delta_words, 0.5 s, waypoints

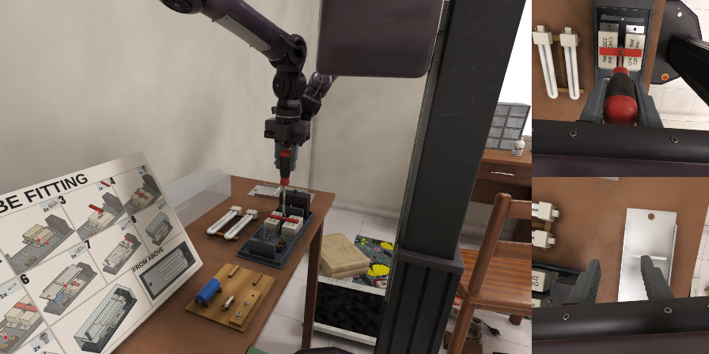R 51 301 983, -42 91 7, 15 0 99, 46. L 59 252 772, 0 100 0, 91 0 -42, 29. Base. Camera 454, 1 35 94, 100 -2 0

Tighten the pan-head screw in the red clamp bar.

R left 1 away 1 tipaway 0 L left 1 down 3 away 1 cw 10 close 9 B500500500
